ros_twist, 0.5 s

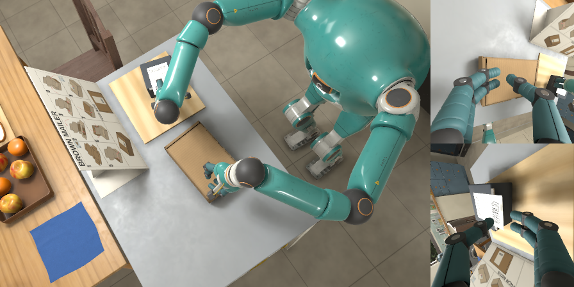R 607 -282 886, -19 -68 -71, 18 69 -70, 27, tips 0 -23 145, 12 22 147, -12 21 146. L 646 90 948, 30 -40 -87, 9 -89 44, 10, tips 0 16 145, 12 -11 146, -12 -11 146. Base. Camera 727 392 2018, -13 -34 -93, -83 55 -8

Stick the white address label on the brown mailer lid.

right_twist: {linear: {x: -0.013, y: -0.045, z: -0.027}, angular: {x: 0.00, y: 0.00, z: 0.00}}
right_gripper: {position: 0.027}
right_thumb: {thumb_x: 0.000, thumb_y: 0.000, thumb_z: 0.000}
right_index: {index_x: 0.000, index_y: 0.000, index_z: 0.000}
right_middle: {middle_x: 0.000, middle_y: 0.000, middle_z: 0.000}
left_twist: {linear: {x: 0.000, y: -0.002, z: 0.000}, angular: {x: 0.00, y: 0.00, z: 0.00}}
left_gripper: {position: 0.013}
left_thumb: {thumb_x: 0.000, thumb_y: 0.007, thumb_z: 0.006}
left_index: {index_x: 0.000, index_y: -0.013, index_z: 0.004}
left_middle: {middle_x: 0.000, middle_y: -0.013, middle_z: 0.005}
cmd_vel: {linear: {x: 0.000, y: 0.000}, angular: {z: 0.000}}
